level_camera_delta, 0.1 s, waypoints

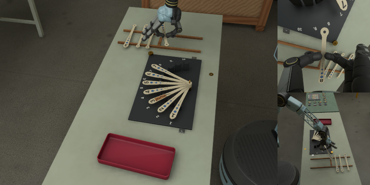R 100 904 1288, -15 99 -2, -99 -15 -7, 5, tips 0 -17 158, 30 109 170, 0 12 161, -30 103 173. Camera 1008, -2 71 70, 100 4 0

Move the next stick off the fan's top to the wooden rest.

R482522566501519501496t500503498i500501499m500492496r500506496
